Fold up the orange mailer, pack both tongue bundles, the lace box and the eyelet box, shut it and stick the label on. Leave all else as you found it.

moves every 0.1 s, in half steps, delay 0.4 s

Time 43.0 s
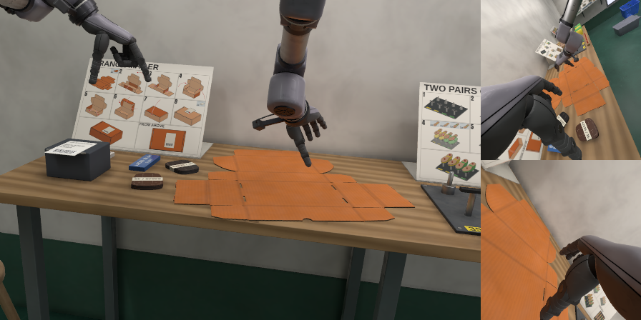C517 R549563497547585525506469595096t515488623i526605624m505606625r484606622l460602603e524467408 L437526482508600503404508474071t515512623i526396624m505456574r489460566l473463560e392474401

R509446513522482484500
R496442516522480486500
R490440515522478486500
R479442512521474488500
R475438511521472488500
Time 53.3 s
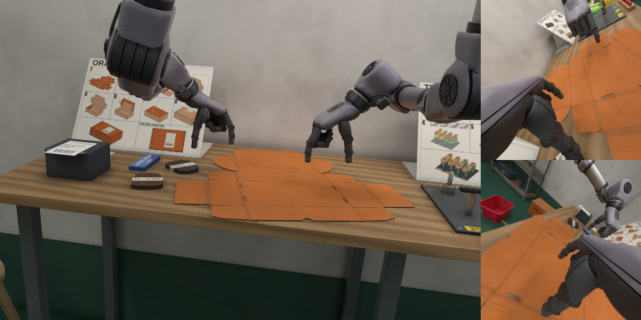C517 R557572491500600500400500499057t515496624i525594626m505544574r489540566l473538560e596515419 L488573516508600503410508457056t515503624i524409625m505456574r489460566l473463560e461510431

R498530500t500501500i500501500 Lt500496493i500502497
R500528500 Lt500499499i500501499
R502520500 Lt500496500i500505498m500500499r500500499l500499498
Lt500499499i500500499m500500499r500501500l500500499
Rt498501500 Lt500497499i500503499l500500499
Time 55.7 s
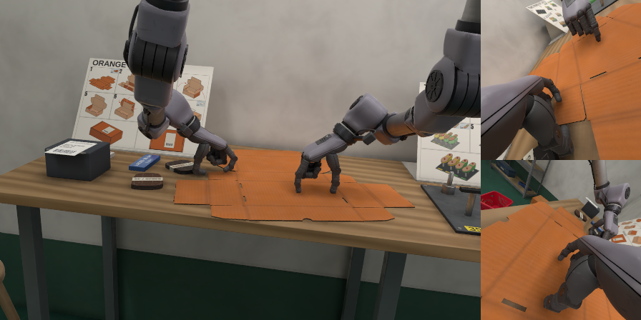C517 R554588491500600499400500499049t516502624i524589625m505544574r489540566l473538560e594515422 L490592516507600503410508457029t515484608i524423609m505456575r489460566l473462560e466509438

Rt502519500i499481498m500500497r500500497 L508488499
Rt502525499i498478498m500500497r500500497l500500497 L508476501t501498499
Rt502521500i499483499m500500497r500500497 L512464501
Rt501514500i499492500m500500497r500500497l500500498 L524450503t501497499
Rt500507500i500501500m500500497r500500497l500500498 L536444502t501497499
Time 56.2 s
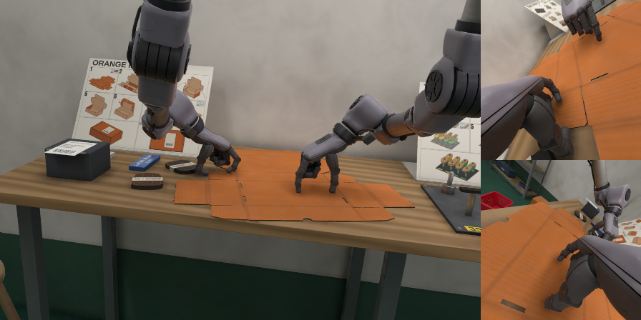C517 R553588491499600499400499498049t514501624i524587626m505544573r489540565l473538559e594515423 L492591517506600504410507457031t515486609i524423609m505456575r489460566l473462560e467509438

R507522493500500500500t500503500i500504501m500500497r500500497l500500498 L556444504t502496499
Rt500501500i501506501m500500497r500501497l500500498 L572454504
Rt500499500i501508501l500501498 L590476506t502496499
Rt500498500i501510501m500501500r500501500l500501499 L596500507t501496499
Rt500497500m500500502r500500502l500501501 L588536504
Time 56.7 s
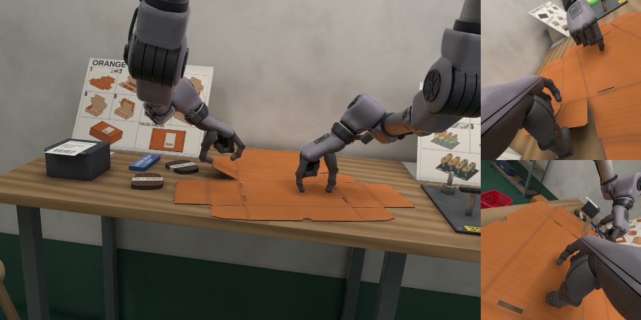C517 R553587492500600500400500499037t515509625i523577625m505544568r489540560l473538555e594515423 L496579518506600504410507457031t515486609i524423609m505456575r489460566l473462560e468511433

Rt500495500i501510500m500500503r500500503l500500502 L570560502
Rm500499503r500500503l500499503 L548564500t498503501
Rt500493500m500500503r500500503 L532554502
Ri501509500m500500503r500500503l500500502 L518544498t499502501
Rl500500502 L508528499t499502501
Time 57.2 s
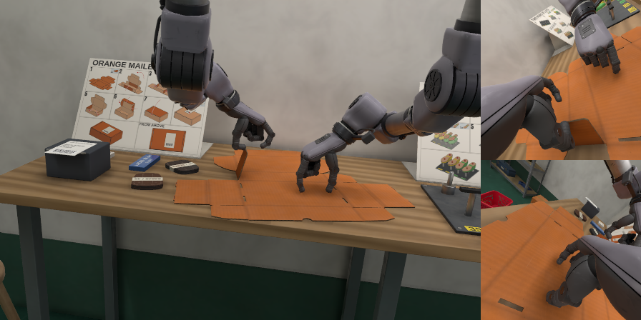C517 R553587492500600500400500499036t515511625i523579626m505544567r488541559l473539554e594515423 L517578520506600503410507457026t517481607i524423609m505456575r489460566l473462560e482512436

Rm500500502 L502514498t499502501
Rr500499501
Ri501509501
hold
Lt500501501
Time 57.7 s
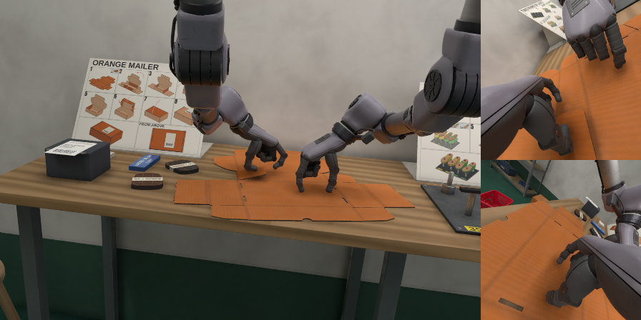C517 R553587492500600500400500499037t516510624i523579625m505544572r489541564l473538558e594515423 L524589520507600503410508457029t516483608i524423609m505456575r489460566l473462560e485510440

Rm500500501l500500501
Rr500500501 L498502496
Ri501510500 L500504496t500501500
hold
hold
hold
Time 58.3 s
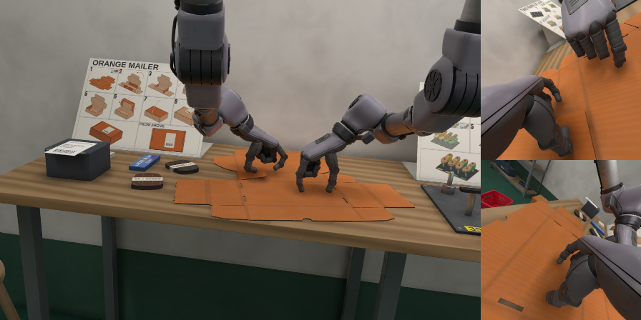C517 R553587492500600500400500499037t516510625i523579625m505544573r489540565l473538559e594515423 L524589520507600504410508457030t515484609i524423609m505456575r489460566l473462560e485510440

L499474494t501500500
L500446486
L496432465t501499499
L492436445
L483452425498502500500t500499500
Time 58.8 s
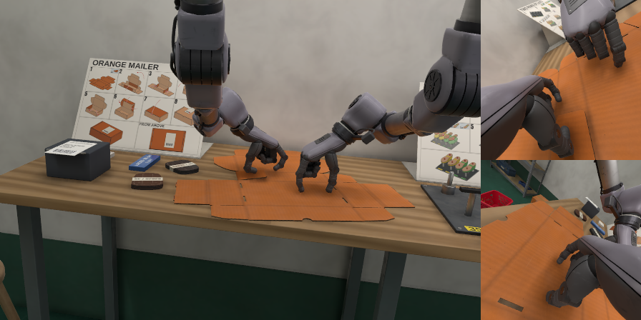C517 R553587492500600500400500499037t516510625i523580625m505544573r489540565l473538559e594515423 L524587520507600504410508457030t515485609i524423609m505456575r489460566l473462560e485511439

L474474414498504498500
L464498409498510498500
L457516406500514500500
L454526408500514500500
L454528410498512500500
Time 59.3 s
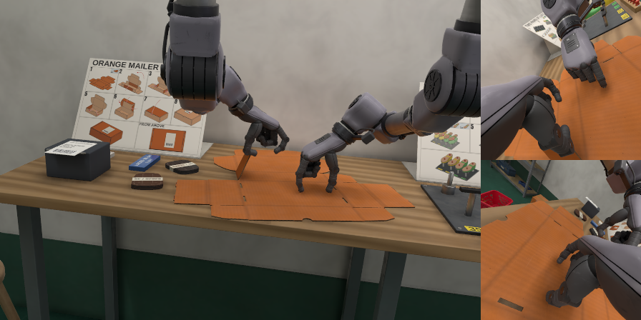C517 R553587492500600500400500499037t516510624i524580625m505544573r489540565l473538559e594515423 L521573506507600504410508458029t516484608i524423609m505456575r489460566l473462560e482515419

L453528406498514500500
L452526408500514500500
L454526410500514500500
L454526410498514500500
L458526415498512500500
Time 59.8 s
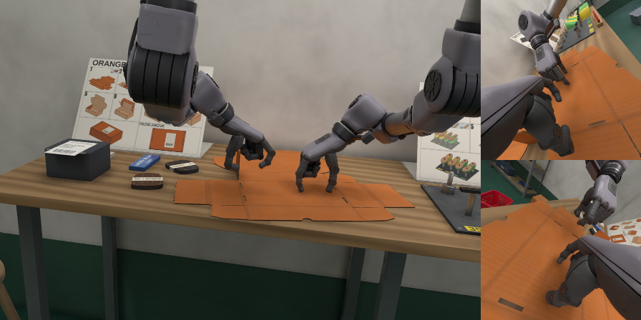C517 R553587492500600500400500499037t516510624i524580625m505544573r489540565l473538559e594515423 L509578482508600503405508469029t516484609i524423609m505456575r489460566l473462560e471514400

L464528425500512502500
L478536449
L492540479
L502532496
L504520498
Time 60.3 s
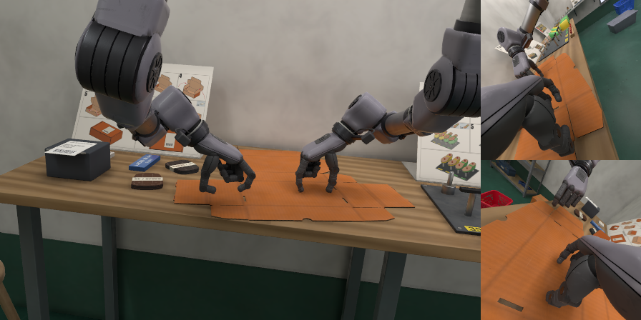C517 R553587492500600500400500499037t516510624i524580625m505544573r489540565l473538559e594515423 L497585460508600502402508481029t516484609i524423609m505456575r489460566l473462560e461509386

L506510499
L512504499
L516502500
L514500498
L514496498
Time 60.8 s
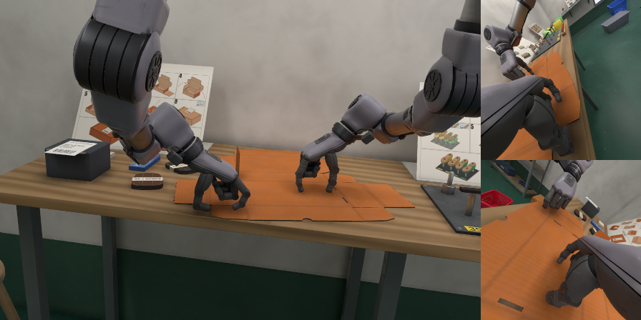C517 R553587492500600500400500499037t516510624i524581625m505544573r489540565l473538559e594515423 L497592458507600502402508482029t516484608i524423609m505456575r489460566l473462560e463510387

L512490497
L512478499t500496498
L514464500
L524452501t500495497
L538444502t500494497
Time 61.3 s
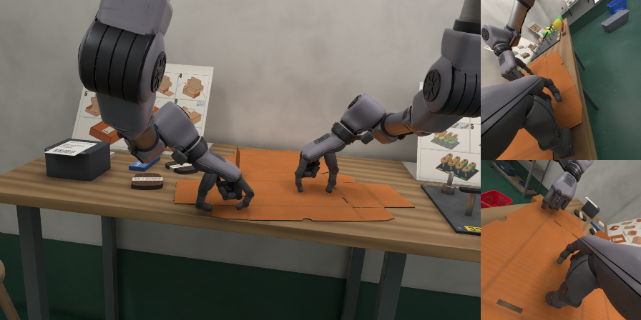C517 R553587492500600500400500499039t516508624i524580625m505544573r489540565l473538559e594515423 L499591458507600502402507482033t515487610i524423609m505456575r489460566l473462560e465510386

L558446505
L576454507t500493497
L594476509t499494498
L598504507498500496500
L588536506
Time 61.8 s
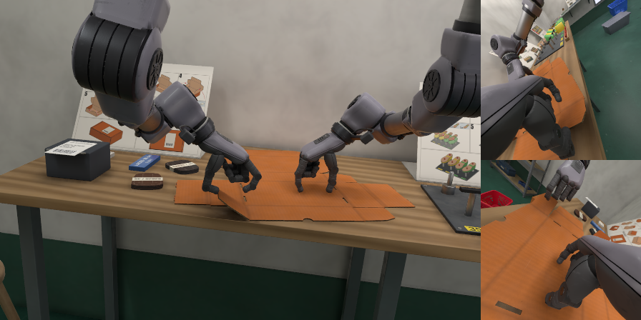C517 R552588492500600500400500499040t516507624i523579625m505544573r489540565l473538559e594515423 L504578458506600502402506482031t516486608i524423609m505456575r489460566l473462560e466509382

L570556504t498504502
L548558504t499505502
L532556502t499504502
L518544500
L508526497t500503501
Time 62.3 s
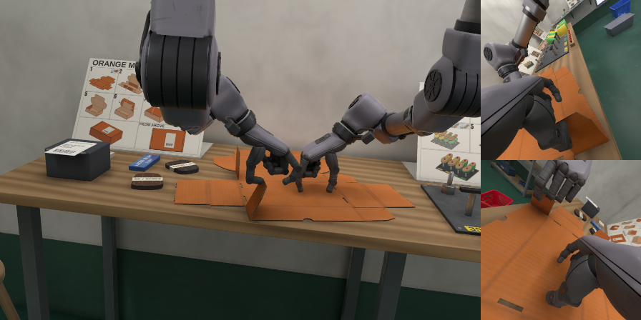C517 R553587492500600500400500499039t516509624i524582625m505544573r489540565l473538559e594515423 L526580460507600501402507482025t515480606i524423609m505456575r489460566l473462560e486512384

L502514496
hold
hold
Lt501500500
L498496498
